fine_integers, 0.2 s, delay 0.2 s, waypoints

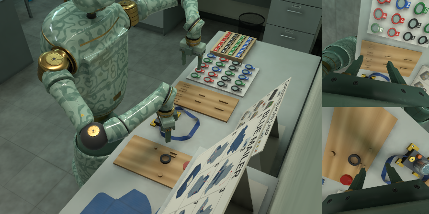R 466 -105 80, 0 1 -100, -70 71 1, 56. L 393 285 152, 0 0 -100, 100 -1 0, 68. Base. Camera 898 -881 1049, -37 63 -68, 87 49 -2
46628,-10534,7990,-11968,29017,116,5637,39320,28462,15196,22360,22058,-36,6780,0,0,0

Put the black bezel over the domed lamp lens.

50006,-16979,5038,-16106,26925,8,5637,39307,28393,15238,22378,22083,-7,6780,27,37,-10
